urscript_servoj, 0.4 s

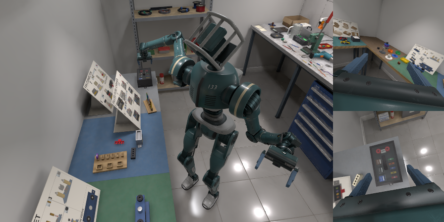R joints 67 139 -98 84 -99 61 80, -91 -784 216, -29 -39 -87, -80 60 -1, 98. L joints -23 5 78 140 -94 63 -31, 272 482 309, 99 11 -7, 11 -99 5, 110. Torso joints 483. Base. Camera 855 527 1029, -50 -57 -65, -72 69 -4
servoj([1.1642, 2.4278, -1.7030, 1.4586, -1.7317, 1.0666, 1.3902]) # right
rq_move(27) # right
servoj([-0.4057, 0.0931, 1.3581, 2.4458, -1.6323, 1.0964, -0.5465]) # left
rq_move(0) # left
set_torso([0.483])
set_base([0.000, 0.000, 0.0000])

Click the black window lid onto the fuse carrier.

servoj([1.1446, 2.4574, -1.6771, 1.5020, -1.7221, 1.0854, 1.3997]) # right
rq_move(24) # right
servoj([-0.4058, 0.0936, 1.3580, 2.4452, -1.6312, 1.0967, -0.5473]) # left
